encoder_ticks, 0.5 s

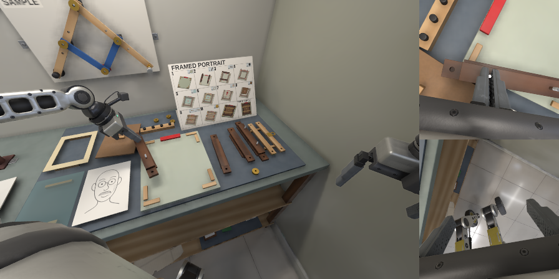R joints 97 61 -92 119 -85 92 -109, 379 -239 176, 0 0 -100, -22 -97 0, 110. L joints 59 93 -75 103 105 -53 -33, 398 431 91, 33 -29 -90, -58 -81 5, 4. Torso joints 401. Base. Head 21 44. Camera 116 30 478, 67 26 -70, 36 -93 0
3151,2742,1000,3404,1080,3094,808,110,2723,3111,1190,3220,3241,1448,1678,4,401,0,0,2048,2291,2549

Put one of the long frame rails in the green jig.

3151,2743,1000,3405,1080,3093,808,110,2691,3101,1166,3280,3291,1505,1520,0,401,0,0,2048,2291,2549
